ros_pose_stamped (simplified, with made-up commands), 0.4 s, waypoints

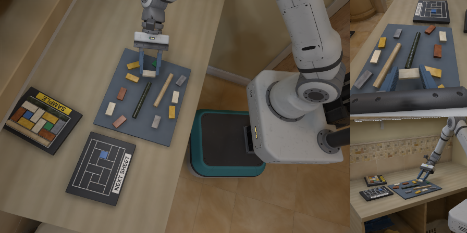R 566 -78 56, 1 79 -62, 100 -2 0, 44. Camera 592 313 733, -16 -32 -94, -99 1 16
pose: {position: {x: 0.5665, y: -0.0780, z: 0.0560}, orientation: {x: -0.642, y: -0.631, z: -0.312, w: 0.306}}
gripper: {position: 0.0440}

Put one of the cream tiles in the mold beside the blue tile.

pose: {position: {x: 0.6176, y: 0.0515, z: 0.0940}, orientation: {x: -0.673, y: -0.595, z: -0.329, w: 0.291}}
gripper: {position: 0.0401}
